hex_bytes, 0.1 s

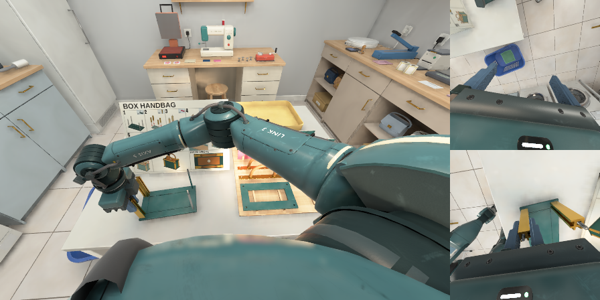R -288 484 230, -1 100 0, -16 0 99, 19. L -547 158 125, 0 100 0, -39 0 -92, 110. Base. Head -29 46. Camera 584, 0 72 70, 100 0 0

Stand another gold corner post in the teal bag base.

7FE7FE811800800800FFF800800800800800800000800800800800800
